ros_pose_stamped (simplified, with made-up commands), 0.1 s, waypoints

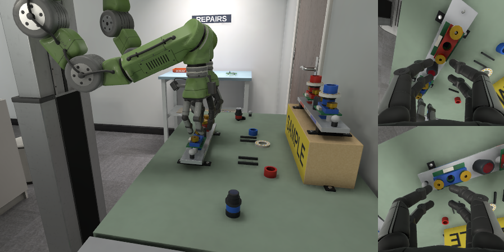R 457 -116 112, 5 -1 -100, 29 96 1, 32, tips 19 -24 147, 18 24 147, -18 23 146, -18 -23 147. L 447 42 108, 5 -10 -99, 89 45 0, 30, tips 19 23 147, 18 -23 147, -18 -24 147, -18 23 147. Base. Camera 589 -826 366, -22 92 -33, 97 22 -2
right_pose: {position: {x: 0.4566, y: -0.1157, z: 0.1121}, orientation: {x: 0.145, y: 0.989, z: 0.000, w: 0.027}}
right_gripper: {position: 0.0319}
right_thumb: {thumb_x: 0.0188, thumb_y: -0.0241, thumb_z: 0.1468}
right_index: {index_x: 0.0184, index_y: 0.0238, index_z: 0.1469}
right_middle: {middle_x: -0.0184, middle_y: 0.0232, middle_z: 0.1464}
right_ring: {ring_x: -0.0184, ring_y: -0.0233, ring_z: 0.1466}
left_pose: {position: {x: 0.4471, y: 0.0422, z: 0.1085}, orientation: {x: 0.524, y: 0.850, z: -0.031, w: 0.049}}
left_gripper: {position: 0.0302}
left_thumb: {thumb_x: 0.0188, thumb_y: 0.0232, thumb_z: 0.1469}
left_index: {index_x: 0.0184, index_y: -0.0230, index_z: 0.1467}
left_middle: {middle_x: -0.0184, middle_y: -0.0235, middle_z: 0.1470}
left_ring: {ring_x: -0.0184, ring_y: 0.0231, ring_z: 0.1467}
base: {forward: 0.0000, left: 0.0000, turn_left: 0.000}

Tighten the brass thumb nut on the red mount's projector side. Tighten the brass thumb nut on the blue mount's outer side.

right_pose: {position: {x: 0.4576, y: -0.1189, z: 0.1044}, orientation: {x: 0.106, y: 0.994, z: 0.000, w: 0.022}}
right_gripper: {position: 0.0330}
right_index: {index_x: 0.0184, index_y: 0.0246, index_z: 0.1470}
right_middle: {middle_x: -0.0184, middle_y: 0.0231, middle_z: 0.1465}
right_ring: {ring_x: -0.0184, ring_y: -0.0232, ring_z: 0.1467}
left_pose: {position: {x: 0.4492, y: 0.0379, z: 0.1049}, orientation: {x: 0.479, y: 0.876, z: -0.032, w: 0.052}}
left_gripper: {position: 0.0304}
left_index: {index_x: 0.0184, index_y: -0.0234, index_z: 0.1468}
left_middle: {middle_x: -0.0184, middle_y: -0.0233, middle_z: 0.1471}
left_ring: {ring_x: -0.0184, ring_y: 0.0230, ring_z: 0.1468}
base: {forward: 0.0007, left: -0.0001, turn_left: 0.000}
